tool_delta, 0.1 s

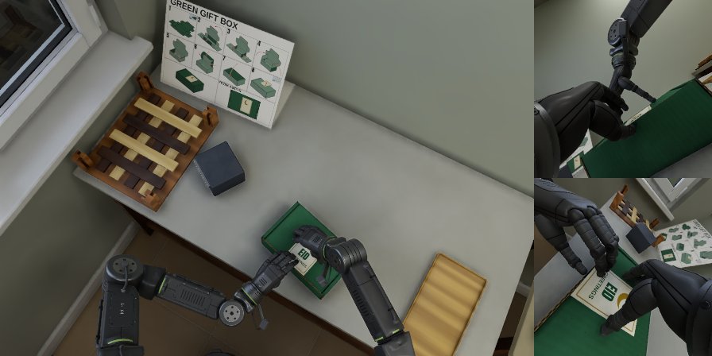R 114 1231 290, 1 100 0, -72 1 69, 81, tips 13 -10 103, 18 85 105, 4 89 105, -11 90 102, -24 88 86. L 67 1229 246, 64 54 55, -37 84 -39, 26, tips 12 -20 104, 17 -58 105, 3 -59 105, -10 -59 102, -23 -61 92. Base. Camera 1316, 0 93 38, 100 0 0

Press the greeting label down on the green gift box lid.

R501500506503501500500t500501500i500504498m500500500r500500500l501499500 L499497505500500500499t500500500i500500500m500500500r500500500l500500500 B500500500
